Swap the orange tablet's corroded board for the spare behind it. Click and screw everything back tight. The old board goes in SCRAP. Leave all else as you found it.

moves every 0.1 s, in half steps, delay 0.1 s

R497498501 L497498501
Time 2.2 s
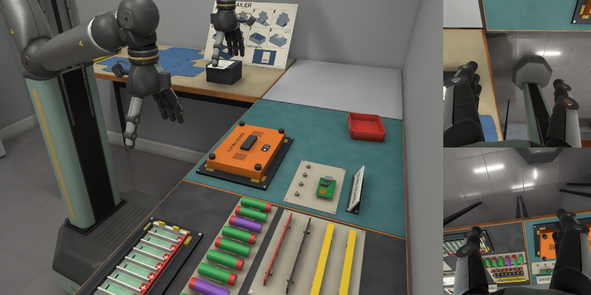C531 R463584419500600500548500588126t500425645i523574647m500574647r477574647e388556462 L505574529500600500452500412126t500576645i523426647m500426647r477426647e510472596

R498498499
R504498498497500498500
R513498495491498496500
R523496492485498494500
R534492489478498490500
R544486489473496486500e493496461
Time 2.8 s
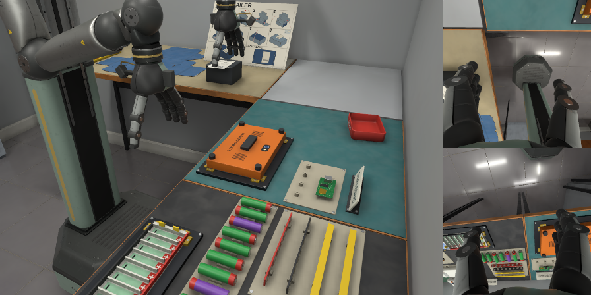C531 R466584418503600493547505588126t500425645i523574647m500574647r477574647e387556459 L505574529500600500452500412126t500576645i523426647m500426647r477426647e510472596

R557476488470496480500e496492453
R568464489469496471500e494488438
R573452492471496465500e494482425
R575446501474496460500e496474417
R570446512478492458500e494466413
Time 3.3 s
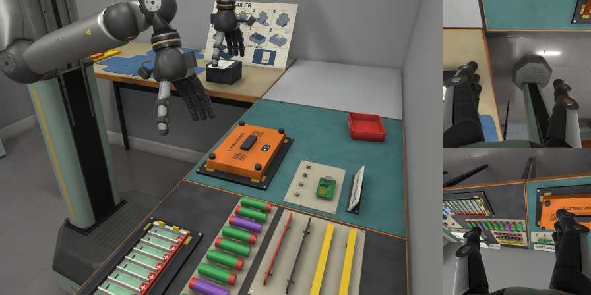C531 R483576415524591466547519586126t500425645i523574647m500574647r477574647e385553443 L505574529500600500452500412126t500576645i523426647m500426647r477426647e510472596

R558454525485490458500e489460410
R545462533492488458500e488454409
R532466534500486461500e486446408
R519462528508488464500e487436410
R508454520514490466500e484426414
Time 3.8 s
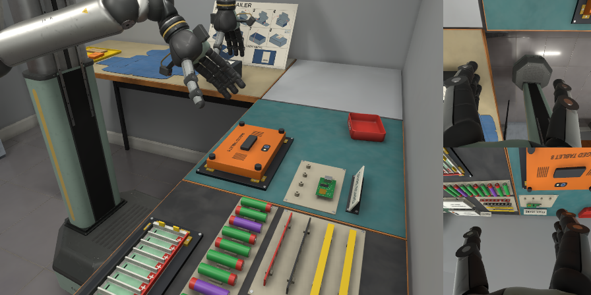C531 R499564421558571460546512588126t500425645i523574647m500574647r477574647e382541417 L505574529500600500452500412126t500576645i523426647m500426647r477426647e510472596

R496452517519492469500e481422419
R484458513523494474500e477420428
R473470508524496483500e473420437
R462482503527498489500e469420447
R457490499528500495500e467424456
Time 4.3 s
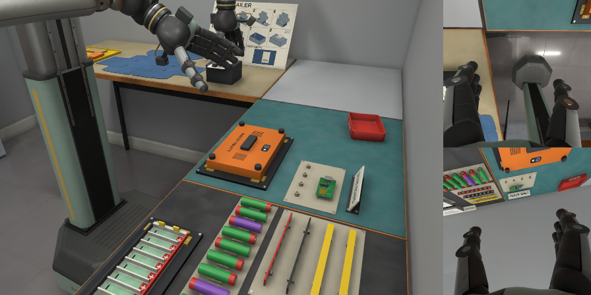C531 R497554425576560474541486590126t500425645i523574647m500574647r477574647e376519396 L505574529500600500452500412126t500576645i523426647m500426647r477426647e510472596

R453496497527502499500e466432464
R452500496526504501500e468440473
R455500495523506502500e470448480
R460502494519506504500e473460486
R468502497515506503500e480470491
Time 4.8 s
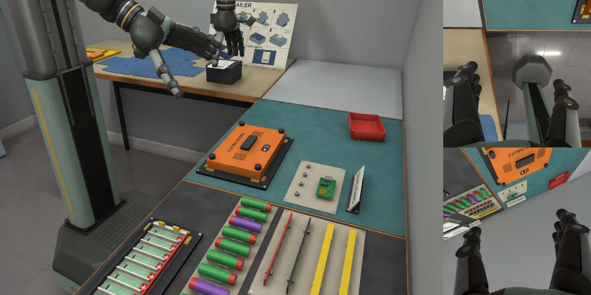C531 R485553424577563487544463582126t500425645i523574647m500574647r477574647e366501387 L505574529500600500452500412126t500576645i523426647m500426647r477426647e510472596

R477502498511504502500e487480494
R486498500506502502500e493488495
hold
hold
hold
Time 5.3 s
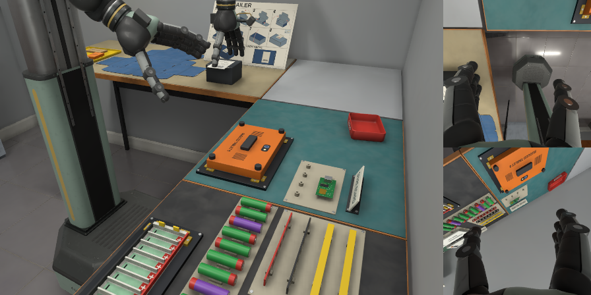C531 R480554424575566490548457577126t500425645i523574647m500574647r477574647e362495385 L505574529500600500452500412126t500576645i523426647m500426647r477426647e510472596

hold
hold
R497498501
R497496501
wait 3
R494496513503502507500t500503500i500497500m500497500r500497500 L499482502t500497500i500503500m500503500r500503500
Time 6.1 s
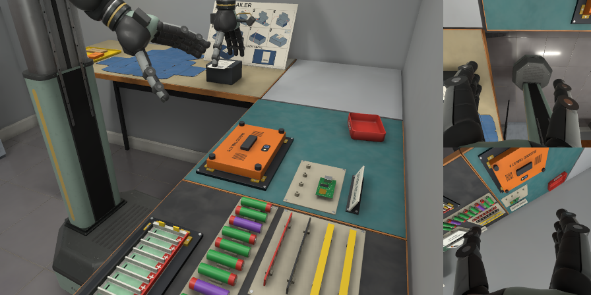C531 R480553424575566490548457577126t500425645i523574647m500574647r477574647e362495385 L505574529500600500452500412126t500576645i523426647m500426647r477426647e510472596

R487492523504502512500t500506500i500494500m500494500r500494500 L499464502t500493500i500507500m500507500r500507500
R485486529505504518500t500509500i500491500m500491500r500491500 L499446502t500491500i500509500m500509500r500509500
R480484532504504522500t500510500i500490500m500490500r500490500 L499430502t500490500i500510500m500510500r500510500e497436498
R478480536505506525500t500509500i500490500m500490500r500490500 L498416499t500490500i500510500m500510500r500510500e494414498
R474476538506506526500t500508499i500490499m500490499r500490499e600470503 L498406499500504500500t500492500i500510500m500510500r500510500e487414501
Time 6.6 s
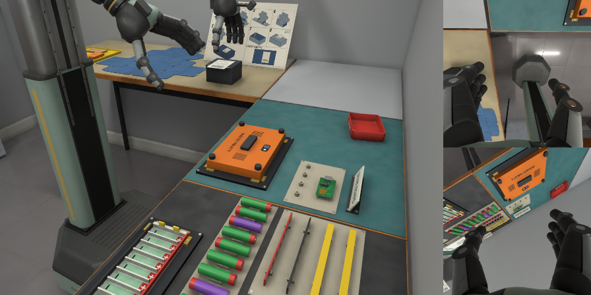C531 R476551430564576491556462574109t500435646i523562647m500562647r477562647e372494385 L505560529500600499452500413109t500565645i523438647m500438647r477438647e510464597

R470472540507506529500t500506499i500489499m500489499r500489499e601446504 L497404501502520501500t500494500i500511500m500511500r500511500e484422506
R468470543507508532500t500506500i500489500m500489500r500489500e599418508 L497404501500538500500t500494500i500511500m500511500r500511500e477422501
R465468547507508532500t500507500i500489500m500489500r500489500e590394511 L489410495500546500500t500493500i500511500m500511500r500511500e478426497
R464464545506506531500t500508499i500489500m500489500r500489500e574386517 L479414488500546500500t500492499i500511500m500511500r500511500e477430491
R463462547506506531500t500509500i500489500m500489500r500489500e562392523 L461428475502548501500t500492499i500511500m500511500r500511500e479430471
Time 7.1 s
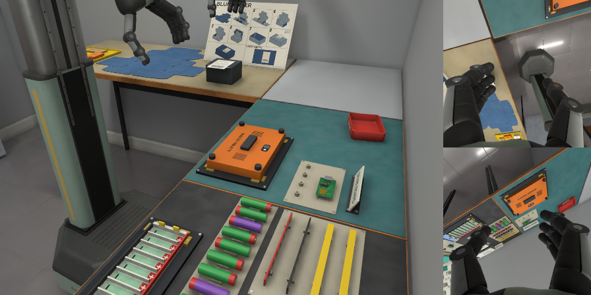C531 R467543441541591493569474568083t500445645i523545646m500545646r477545646e397477386 L503535528501600499429500430083t500555646i523454647m500454647r477454647e504442599

R460460548507506532500t500510500i500489500m500489500r500489500e550402530 L445444460502548501500t500491500i500512500m500512500r500512500e486440454
R459456545508506530500t500510500i500488500m500488500r500488500e539408532 L430466449500548500500t500490500i500512500m500512500r500512500e494460442
R461456546507506529500t500510500i500488500m500488500r500488500e529412535 L424484445500548500500t500490500i500512500m500512500r500512500e501472432
R464456545508506527500t500510500i500488500m500488500r500488500e522416535 L429494448500544500500t500490500i500512500m500512500r500512500e502480431
R468458543507504525500t500510500i500495500m500495500r500495500e512422535 L437498457499538502500t500490500i500506500m500506500r500506500e500486437
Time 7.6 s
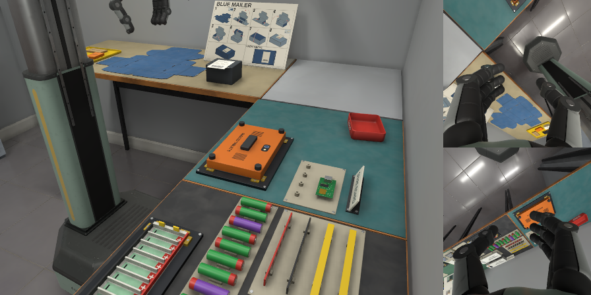C531 R457532453516599496578490562053t500458645i523528647m500528647r477528647e410450394 L487524516501600500405501469053t500542645i523472647m500472647r477472647e501428586

R471462538507504522500t500511500i500495500m500495500r500495500e506434531 L452500467499530502500t500489500i500506500m500506500r500506500
R474466533505504518500t500512500i500496500m500496500r500496500e504446529 L466500479499520502500t500488500
R484478523502502511500t500512500e503466517 L479498488499510502500t500488500
R493490510t500508498i500496499m500496499r500496499 L492498497500504500500t500496499i500503499m500503499r500503499
Rt500501500i500499500m500499500r500499500 Lt500486495i500508497m500508497r500508497
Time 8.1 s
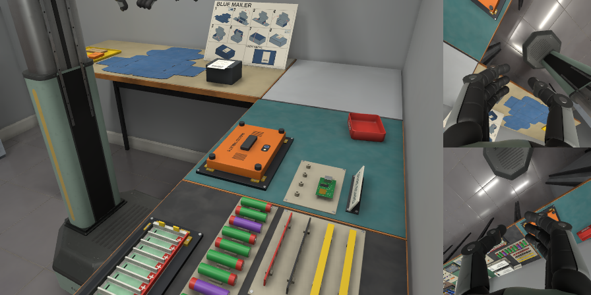C531 R451524461500600500581500559030t500473645i523521646m500521646r477521646e411433402 L477524509500600500401500489030t500527645i523479647m500479647r477479647e500424574

Rt500502500 Lt500497500i500499500m500499500r500499500
Rt500507498i500497499m500497499r500497499 Lt500496499i500501500m500501500r500501500
Rt500520493i500490497m500490497r500490497 Lt500501501i500496501m500496501r500496501
Rt500501500i500501500m500501500r500501500 L496498502t500501501
Rt500496502 L495498504
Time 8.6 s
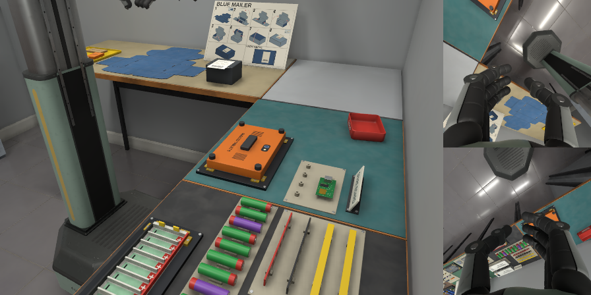C531 R451524461500600500581500559012t500485642i523515645m500515645r477515645e412433402 L477524509500600500401500489023t500522644i523481646m500481646r477481646e500424574

Ri500506502m500506502r500506502 Lt500500501
L497498501
R497500501
hold
R496500502 L497500501
R498506503e500510500 L496506502e500510500
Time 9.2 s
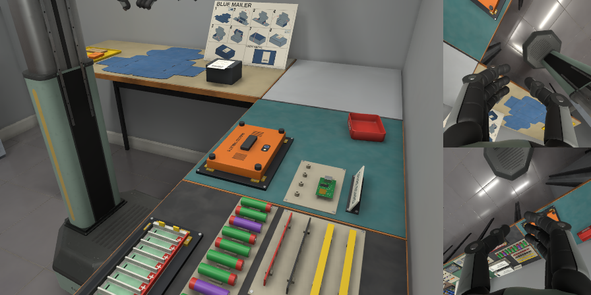C531 R451524461500600500581500559025t500478645i523520647m500520647r477520647e411433402 L477524509500600500401500489025t500522645i523480646m500480646r477480646e500424574

R499518502e500520500 L498518503e502522501
R499528502e498530499 L499528502e502532501
R499536502e498540499 L500536500e501538498
R497544501e501548498 L497544501e502546497
R497552501e504552498 L497552501e505550496
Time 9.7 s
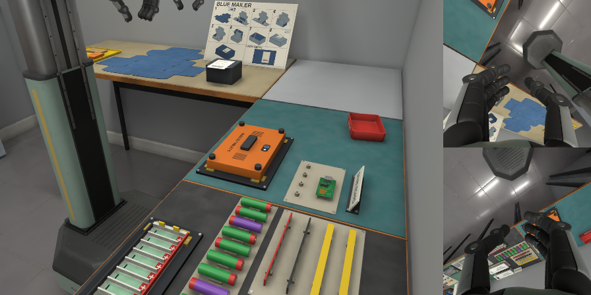C531 R451532461500600500581500559025t500478645i523520647m500520647r477520647e412440402 L477532509500600500401500489025t500522645i523480646m500480646r477480646e500431574

R497550501e504548498 L497550501e505548496
R497544501e501544498 L499544502e504544498
R499540502e501542498 L499540502e501542498
R498536503e498542499 L496536502e500540500
R496536502e498542499 L496536502e500542500
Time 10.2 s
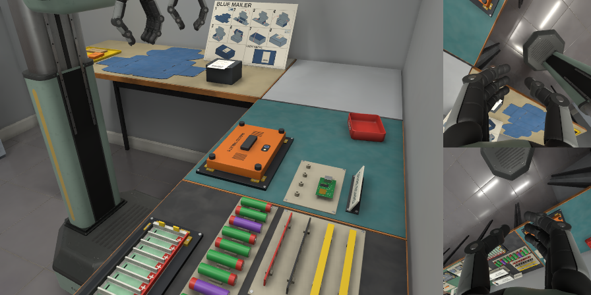C531 R451545461500600500581500559025t500478645i523520647m500520647r477520647e412452401 L477545509500600500401500489025t500522645i523480646m500480646r477480646e501443574

R497540501e498542499 L499538502e502542501
R499542502e501544498 L499542502e501544498
R499540502e501544498 L498542499e501544498
R499540502e498544499 L497540501e501544498
R497542501e498544499 L497542501e500544500
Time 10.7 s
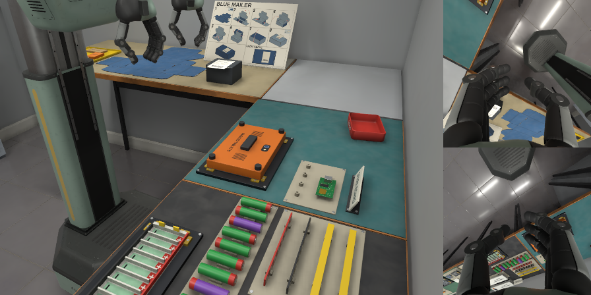C531 R451557461500600500581500559025t500478645i523520647m500520647r477520647e412464402 L477557509500600500401500489025t500522645i523480646m500480646r477480646e501455574

R497544501e501546498 L499544502e501546498
R499540502e500542500 L499540502e502542501
R499540502e500542500 L497538501e502542501
R497542501e499544497 L497542501e501544498
R497540501e499544497 L499542502e501544498
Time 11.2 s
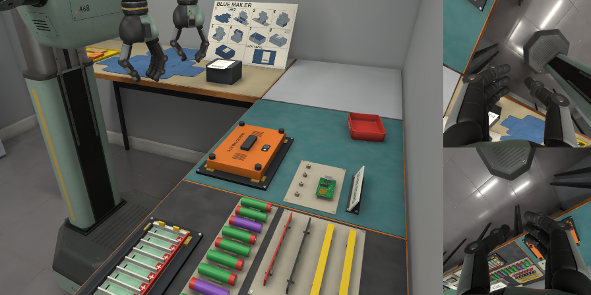C531 R451569461500600500581500559025t500478645i523520647m500520647r477520647e412476402 L477569509500600500401500489025t500522645i523480646m500480646r477480646e501467574

R497536501e498542499 L499536502e499542502
R499526502e496534499 L497526501e497534505
R499514502e497522501 L497514501e498522503
Re498508499
hold
